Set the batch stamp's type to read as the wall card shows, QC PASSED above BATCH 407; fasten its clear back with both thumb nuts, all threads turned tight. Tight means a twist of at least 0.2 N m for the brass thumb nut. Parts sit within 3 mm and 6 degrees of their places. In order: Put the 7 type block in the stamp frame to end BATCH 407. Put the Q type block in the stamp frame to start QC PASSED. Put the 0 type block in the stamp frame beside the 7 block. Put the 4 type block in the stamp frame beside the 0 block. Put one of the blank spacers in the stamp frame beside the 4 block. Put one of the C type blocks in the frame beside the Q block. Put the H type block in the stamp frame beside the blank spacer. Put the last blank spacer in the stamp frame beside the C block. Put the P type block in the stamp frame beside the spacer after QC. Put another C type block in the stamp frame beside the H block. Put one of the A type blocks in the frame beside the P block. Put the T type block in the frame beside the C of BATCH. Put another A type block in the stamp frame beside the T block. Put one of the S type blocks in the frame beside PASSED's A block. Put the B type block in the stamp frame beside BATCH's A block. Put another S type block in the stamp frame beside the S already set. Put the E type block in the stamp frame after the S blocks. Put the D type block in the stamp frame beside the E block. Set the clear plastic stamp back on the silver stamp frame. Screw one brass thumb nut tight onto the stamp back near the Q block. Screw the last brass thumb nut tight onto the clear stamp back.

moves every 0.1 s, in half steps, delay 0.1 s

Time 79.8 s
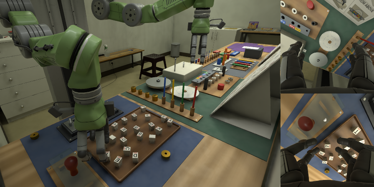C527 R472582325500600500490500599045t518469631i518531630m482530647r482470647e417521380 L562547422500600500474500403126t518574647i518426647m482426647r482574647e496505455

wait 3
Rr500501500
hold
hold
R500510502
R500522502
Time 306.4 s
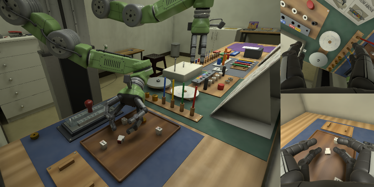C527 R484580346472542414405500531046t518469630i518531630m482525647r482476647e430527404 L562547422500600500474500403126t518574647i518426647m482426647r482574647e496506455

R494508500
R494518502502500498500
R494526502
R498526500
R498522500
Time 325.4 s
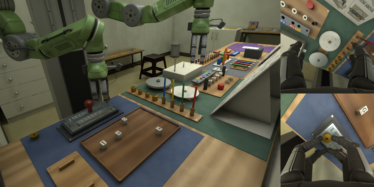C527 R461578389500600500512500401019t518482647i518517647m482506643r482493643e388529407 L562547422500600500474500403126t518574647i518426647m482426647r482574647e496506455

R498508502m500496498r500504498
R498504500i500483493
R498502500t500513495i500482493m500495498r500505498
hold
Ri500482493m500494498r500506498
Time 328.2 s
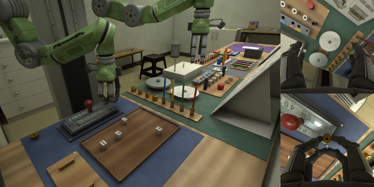C527 R470580388500600500530500595019t518482647i518517647m482506643r482493643e397536404 L562547422500600500474500403126t518574647i518426647m482426647r482574647e496506455

R482500487498622500500
R480500491498624500500
R480500495500624500500
R478500497500624500500
R480500503500624500500
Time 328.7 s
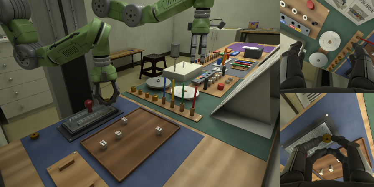C527 R466580385500600500599500517019t518482647i518517647m482506643r482493643e395537405 L562547422500600500474500403126t518574647i518426647m482426647r482574647e496506455

R480500507498622500500
R484500509498608500500
R488500510500590500500
R492500506500554500500t501512496i499482493
Ri499482493
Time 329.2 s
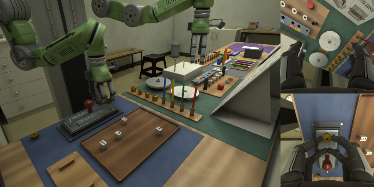C527 R462580386500600500569500427019t518482647i518517647m482506643r482493643e391538406 L562547422500600500474500403126t518574647i518426647m482426647r482574647e496506455

Ri499482493
R498500502500500500500i499483493m500496498r500504498
Rt500511496i499484494
hold
Rt500508497i499488496m500498499r500502499
R500500500500496500500t500503499i500496499m500499500r500501500
R500500500500490500500t500499500i500501500m500501500r500499500
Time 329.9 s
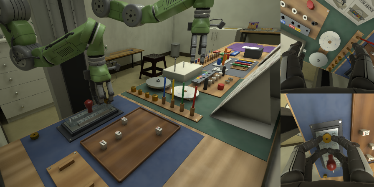C527 R462580386500600500562500421019t518482647i518518647m482506643r482493643e391538406 L562547422500600500474500403126t518574647i518426647m482426647r482574647e496506455

R502500498500470500500t500499500i500501500m500501500r500499500
R506500498500448500500t500498500i500502500m500502500r500498500
R512500500500416500500t500498500i500502500m500503500r500497500
R514500504500392500500t500496500i500503500m500504500r500496500
R512498506500382500500t500498500m500508501r500493501
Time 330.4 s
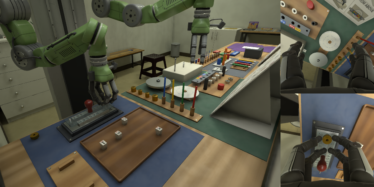C527 R464580386499600500591501457025t518479647i518521647m482509643r482490643e392538405 L562547422500600500474500403126t518574647i518426647m482426647r482574647e496506455

R510498506502380500500i500501499m500509502r500492502
R508498506502378500500m500508502r500492502
R506500506500378500500m500506502r500494502
R504500506500378500500t500501500
R504500506500378500500r500498501
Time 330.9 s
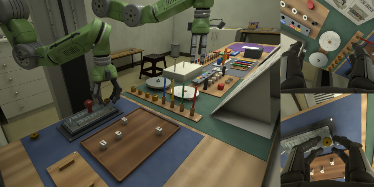C527 R467580388499600500581500559028t518477647i518522646m482520646r482480646e395537405 L562547422500600500474500403126t518574647i518426647m482426647r482574647e496506455

R502498506500378500500m500501501
R500498508500378500500
R500498508502378500500m500501500
R498500510502378500500
R496500508500378500500
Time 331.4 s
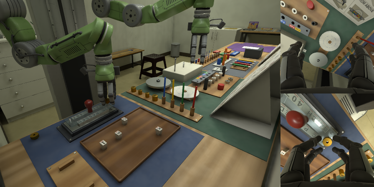C527 R468580389499600500486500599028t518478647i518522646m482521647r482479646e395535405 L562547422500600500474500403126t518574647i518426647m482426647r482574647e496506455

R494498508500378500500
R492498506500378500500
R492498506500380500500
R490500504500378500500
R490500502502378500500
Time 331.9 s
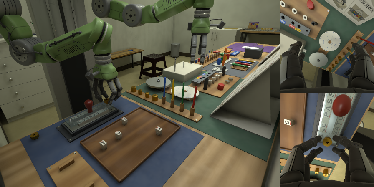C527 R466580391499600500406499534028t518478647i518522646m482522646r482479646e393533405 L562547422500600500474500403126t518574647i518426647m482426647r482574647e496506455

R490500500502378500500
R490498498500378498500
R488498498500378500500
R486500498500378500500
R484500495500378500500
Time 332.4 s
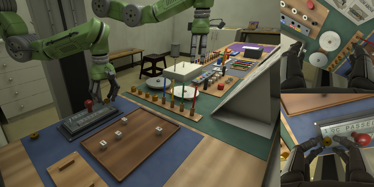C527 R464580391499600500426500433028t518478647i518522646m482522646r482479646e390530406 L562547422500600500474500403126t518574647i518426647m482426647r482574647e496506455

R482500495500380500500
R486498492500392500500
R490498490500412500500
R494500494500448500500
R496500498500480500500
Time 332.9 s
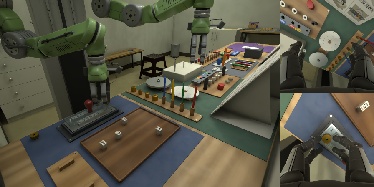C527 R461580389500600500503500400028t518478647i518522646m482522646r482479646e387527407 L562547422500600500474500403126t518574647i518426647m482426647r482574647e496506455

hold
R498498500500500500500
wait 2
R498500502500502500500t500504499i500498500m500498500r500502500
R498500502500504500500t500506499i500496500m500495500r500504500
R498500502500506500500i500496500r500504500
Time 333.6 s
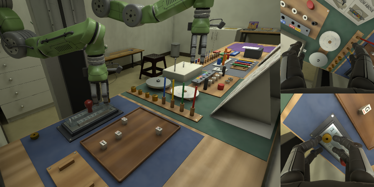C527 R461580389500600500511500401025t518480647i518521646m482521646r482480646e387527407 L562547422500600500474500403126t518574647i518426647m482426647r482574647e496506455

R498498502500514500500t500499500i500496500m500495500r500504500
R498498504500534500500t500505498i500493498m500494498r500506498
R500500508500556498500t500517493i500477490m500479490r500521490
R502500514500586498500t500528486i500464480m500467480r500533480
R505498516500608500500t500530484i500461476m500469480r500530480e506518498
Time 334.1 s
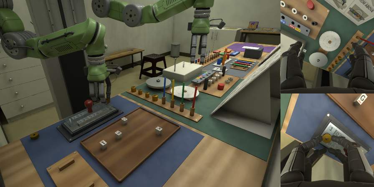C527 R461580390500600500481500402019t518482646i518517646m482506642r482494641e387527407 L562547422500600500474500403126t518574647i518426647m482426647r482574647e496506455

R507498516500618500500i500461477m500474484r500526484e512520496 Le502502500
R512498514500622500500t500528485i500462478m500476485r500525485
R514498510500622500500t500527486i500463479m500476486r500524486
R514498506500622500500t500527487i500464479m500477486r500523486
R516498503498620500500t500526487i500465480m500478487r500522487
